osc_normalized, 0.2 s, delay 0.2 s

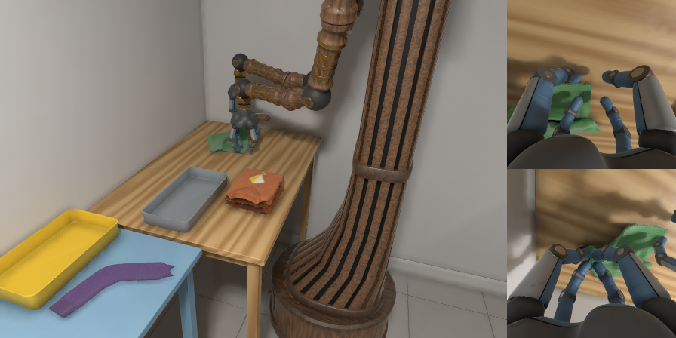R 607 -315 915, 0 0 -100, 44 90 0, 12, tips 0 -16 176, 15 0 175, 0 16 174, -14 0 175. L 505 -118 845, -4 2 -100, -81 58 5, 61, tips 0 41 178, 40 0 178, 0 -39 178, -40 0 178. Base. Camera -57 1404 1580, 28 -84 -47, -94 -33 2

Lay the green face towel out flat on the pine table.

[0.000, 0.000, 0.000, 0.000, 0.000, 0.000, 1.00, 0.000, 0.000, 0.000, 0.000, 0.000, 0.000, 0.000, 0.000, 0.000, 0.000, 0.000, 0.000, 0.021, -0.015, -0.005, -0.006, 0.001, -0.020, 0.44, 0.000, 0.003, 0.006, 0.012, 0.000, 0.006, 0.000, -0.010, 0.004, -0.003, 0.000, 0.003, 0.000, 0.000, 0.000]
